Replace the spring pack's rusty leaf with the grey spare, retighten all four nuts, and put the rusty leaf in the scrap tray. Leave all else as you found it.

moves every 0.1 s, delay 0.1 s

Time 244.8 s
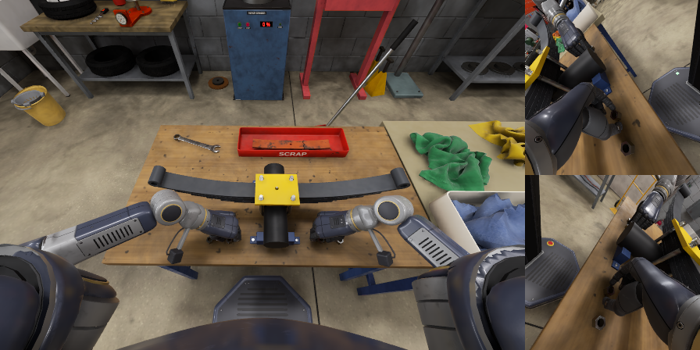C556 R548655299500600499400500506013t515527624i515567625m506544575r490540566l479539560e615597237 L475656300500600500400500501011t515472625i515435626m506456574r490460566l479461560e384591264 E500556

Rt500504500i500495500 Lt500494500i500506500
Rt500504500i501495500 Lt500494500i501507500
Rt500504500i501495500 Lt501496498i501505498
Rt500501499i500497499 Lt501492497i502509497m500500498r500500498l500500498
Rt501506498i501494498m500500498r500500498l500500498 Lt501487495i502512495m500500497r500500497l501500497
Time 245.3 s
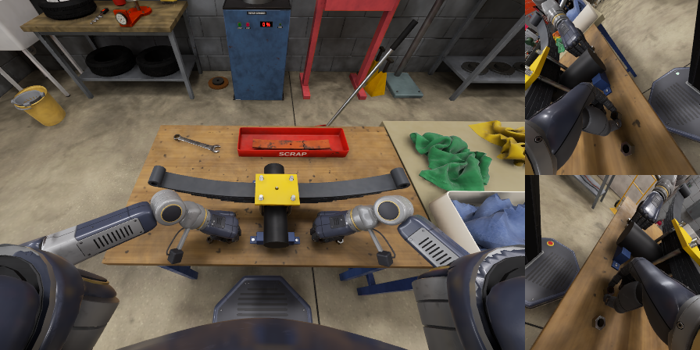C556 R548655299500600499400500506007t515531625i516562626m506544575r490540566l479539560e615597237 L475656300500600500400500501006t515469625i516439626m506456574r490460566l479461559e384591264 E500556

Rt501510497i501490497m500500497r500500497
Rt501512497i502490497l501500497 Li501512496m500500497r500500497l501499497
R500495499i502489497m500500497r500500497 L500495500m500500497r500500497
R499489499m500500497r500500497l501501497 L501490500m500500497l500500498
R498481500500501500500t501511497i501489496m500500497 L502483500m500500497r500500497l500500498
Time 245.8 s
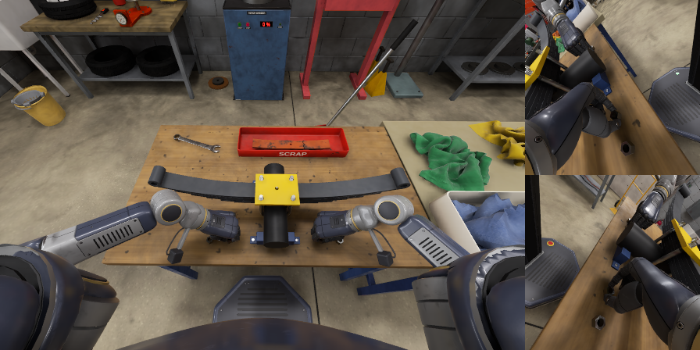C556 R548654299500600500400500506006t515532624i516560626m507544571r490540563l479539557e616597238 L475654300500600500400500500005t515467624i515439626m506456570r490460561l479460555e384590264 E500556

R497474501m500500497r500500497l500500498 L504477500500499500500
R495465503501501500500m500500497r500500497l500500498 L507471502500497500500m500500497r500499497l500499498
R492459505500502500500 L511467504500496500500
R489457509500504500500m500500497r500501497l500501498 L515465506500495500500m500500497r500499498l500499498e503493522
R488457514500506500500 L517463507500494500500
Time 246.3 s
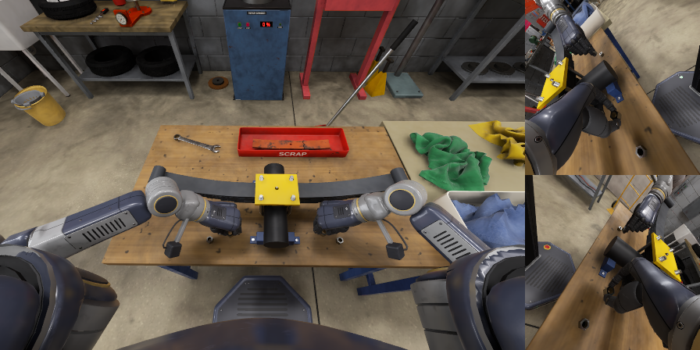C556 R545636302500600500400500509006t515532624i516560625m507544567r491540559l479540553e619593245 L479639302500600500400500496005t515467624i515439626m506456566r490459558l479459553e384587271 E500556

R487459520500507500500m500500497l500501498e507488539 L519463508500493500500m500499497r500499499
R486462525500508500500r499501499e505485545 L520464508500491500500
R484468530500510500500e501485547 L521466510500489500500
R481473534500511500500m500501499r499501499e497484548 L521468512500489500500r499499499l500499499
R478480536500511500500e493485547 L521472515500488499500
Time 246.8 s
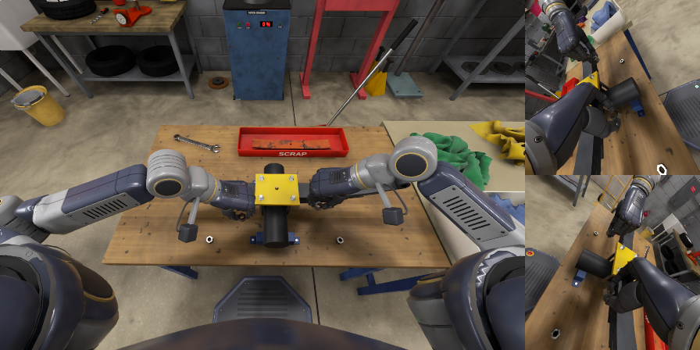C556 R537615316500600500403500525006t515532624i516560625m507544564r490542557l478541551e620585269 L490620307499600500402499479005t515467624i515439626m506455563r490458557l478459551e391582290 E500556

R475487536500511501500e487488545 L521478518500488499500
R475494531501510500500 L518486519500489500500
R477499525501508500500 L514493518501490500500
R484504516501505500500 L508501513501493500500
R492508508501503500500 L504506506
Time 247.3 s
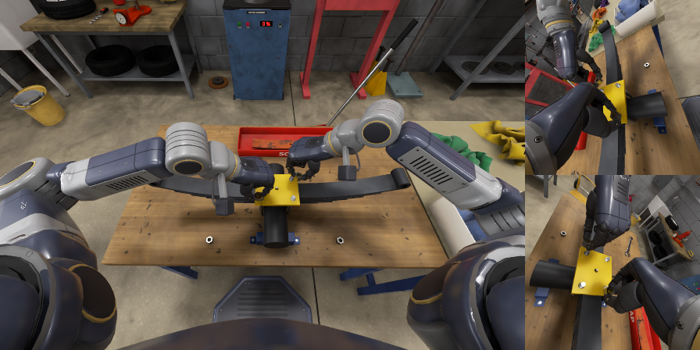C556 R524611333500600499409500541006t515532624i516560625m507545563r490542556l478541551e613581288 L500611317500600500408500460005t515467624i515439626m506455563r490458556l478458551e400579301 E500556

R497507502 L502506502500499500500
hold
hold
hold
R499501499 L499502499
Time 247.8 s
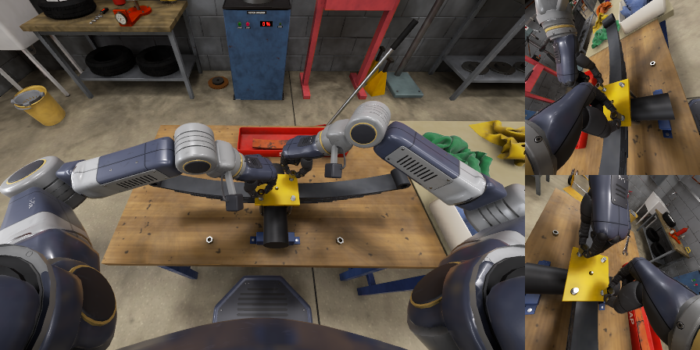C556 R523613334500600500410500543006t515532624i516560625m507545563r490542556l478541551e612582288 L500613318500600500409500458005t515467624i515439626m506455563r490458556l478458551e401579302 E500556

R498502499 L499503499
R499502499 L500504499
R500503499 L500504499
R500504499 L500504499
R500504499 L500504499
